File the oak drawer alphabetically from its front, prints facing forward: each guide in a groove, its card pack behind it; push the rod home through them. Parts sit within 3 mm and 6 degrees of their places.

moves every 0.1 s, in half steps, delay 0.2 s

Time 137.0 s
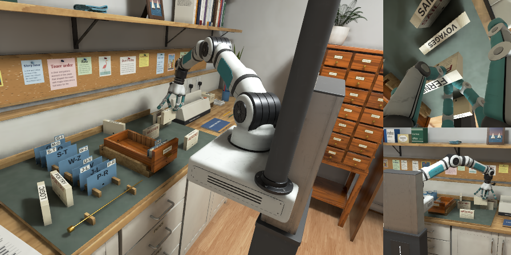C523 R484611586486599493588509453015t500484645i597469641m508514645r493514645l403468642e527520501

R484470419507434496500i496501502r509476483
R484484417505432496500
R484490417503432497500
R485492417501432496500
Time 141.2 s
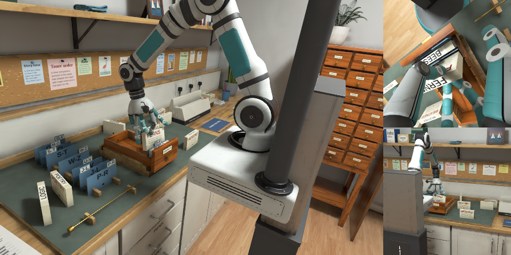C523 R465606478528596495417527548015t500483646i589471645m509513645r492513646l405470643e516479446

R506512507
R506514505502500499500m499477488r501474485
R502518499504500499500
R498530494509500495500
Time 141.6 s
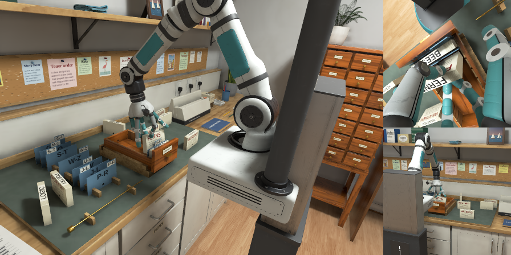C523 R465610479528596495417527548015t500483646i589471645m509513645r492513646l405470643e514480447

R497540490512500492500
R498540492
R499532496504500499500
R502518501
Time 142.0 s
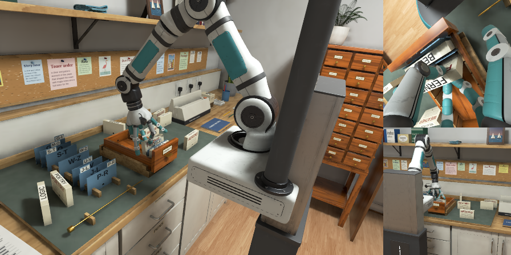C523 R464617477532595501418528550015t500483646i589471645m509513645r492513646l405470643e509483447

hold
Rm500477488r500474485
hold
R502498499t500523484m496484491r503480489l496498497
Rt500508496m500494498r501494497l499499499
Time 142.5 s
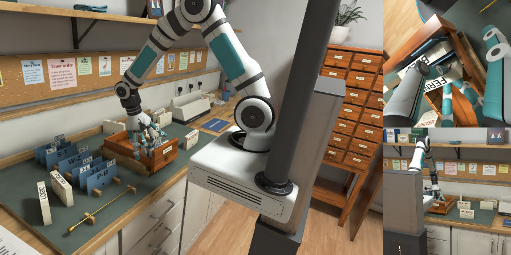C523 R464621477532595502418527550016t500483646i589471645m509513645r492513646l405469643e506486448

R502500499t500499500m501500500r500501500l499500500
Rm501500500
Rm501501500r499500500l498500499
Rt500500499m501501500r499500500
R502496499t500498499i504499498m503503500r496503500l497499498
R502486499t500496500m504504500r495504500l497499498
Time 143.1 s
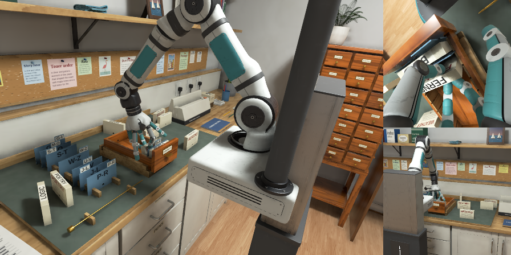C523 R464621477532595502418527550019t500480646i589471645m509514646r492514646l405469643e506486448

R502474501t500497500m503503500r496504500
R498466501t500499500i507497496l494498496
R488466502501500502500i513495492
R452476506502500508500t500500501i514495491m501501501l491497493
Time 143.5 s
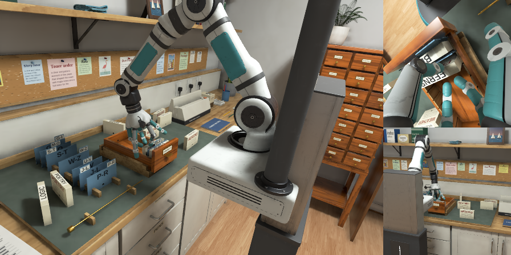C523 R464617477532595502418527550028t500477646i593470643m513518645r487518646l404469642e508485447

R416490511502500514500i513496491
R395500511503500516500i508497493r499500501l490496492
R388502511503502518500i505498495l490496491
R386500511503502518500i503499497
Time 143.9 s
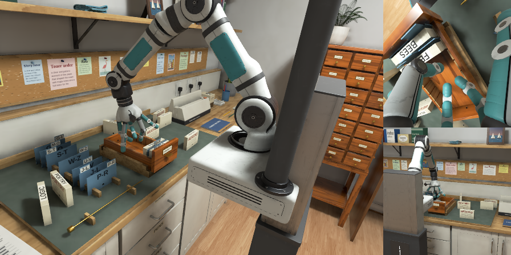C523 R450614478526597503416521551030t500477647i609465633m513519646r487519646l398467638e506485446

R387500513503500518500t500503500m499499500r501499500l494498494
R387502513502500520500t500506500m497496500r503496500
R386502511502500520500r504496500
R384502512504500520500t500505500m497496500r504496500
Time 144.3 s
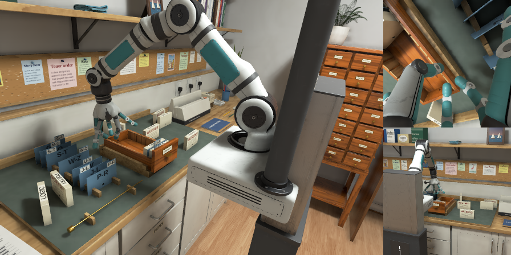C523 R424614481514599505415509552029t500478647i612463629m513518646r486518647l391464633e496494448

R384504512504500520500m497496500r503496500
R385502514504500520500t500506497i499500501m497496498r503495497l496499497
R387502513504500520500t500501500i501500500m499499500r501498500l496499496
R391502512504498520500m500499500r500499500
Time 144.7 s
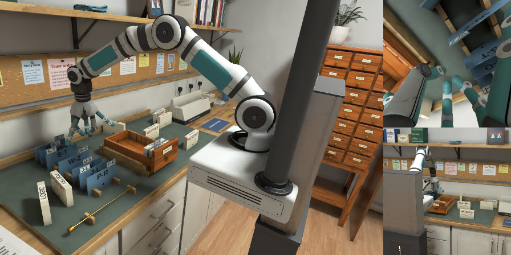C523 R394615483499600507415495552015t500485647i612463629m509513646r491513647l391464633e484510449

R397502510504498520500t500498501m500500501
R419500510503500516500
R444500508502500512500
R472498504
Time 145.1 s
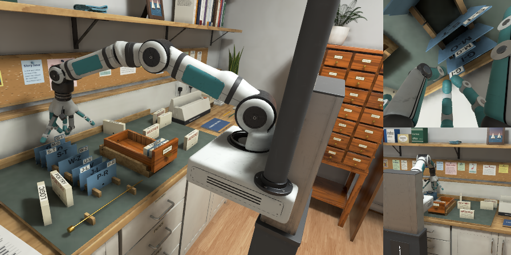C523 R374616485488599509415484551014t500485647i612464630m509513647r491512647l388464630e477525450

R492498502
hold
hold
hold
